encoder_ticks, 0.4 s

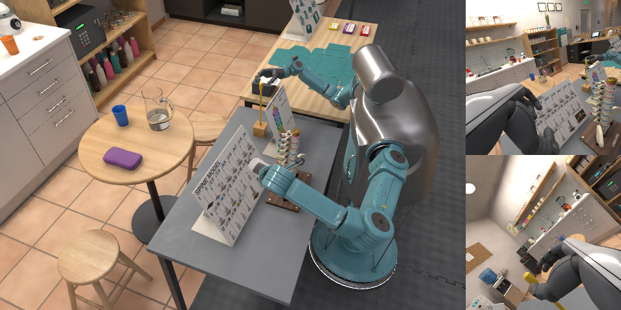R joints 16 38 29 100 107 -60 34, 526 -374 1018, 27 96 1, 96 -27 0, 33, tips 15 23 124, 24 70 125, 7 71 125. L joints 122 72 -85 90 130 -77 -4, 490 311 1119, -21 -43 -88, -82 57 -8, 25, tips 16 -18 107, 16 -75 108, 6 -43 74. Torso joints 220. Base. Camera 481 1079 1988, 10 -70 -71, -99 -11 -4
2229,2475,2377,3180,3262,1365,2433,33,15,23,124,24,70,125,7,71,125,3433,2872,1077,3066,3533,1169,1999,25,16,-18,107,16,-75,108,6,-43,74,220,0,0,2048

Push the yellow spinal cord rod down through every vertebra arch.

2238,2453,2330,3222,3216,1419,2476,24,15,27,124,24,65,125,7,66,125,3433,2872,1077,3066,3533,1170,1999,26,16,-19,107,16,-75,108,6,-43,74,220,0,0,2048
